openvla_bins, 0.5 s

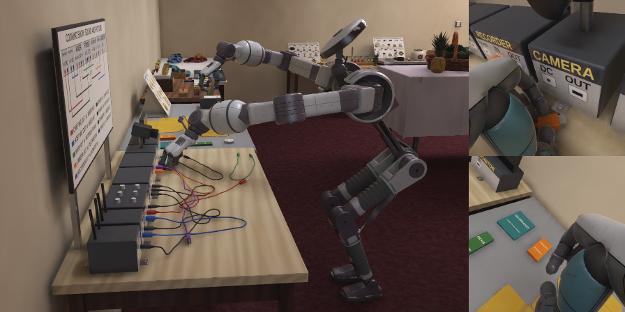R -140 -356 2700, 0 95 31, -89 14 -43, 4, tips 24 41 134, 26 76 136, 8 54 93. L -290 57 2159, -30 84 45, 49 -26 83, 4, tips 26 -39 132, 29 -74 134, 9 -53 90. Base. Camera 702, 0 -95 -30

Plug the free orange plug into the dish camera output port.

128 128 128 128 128 128 9 128 128 128 128 128 128 128 128 128 128 101 119 128 128 128 0 127 134 132 127 123 133 128 128 123 128 128 128
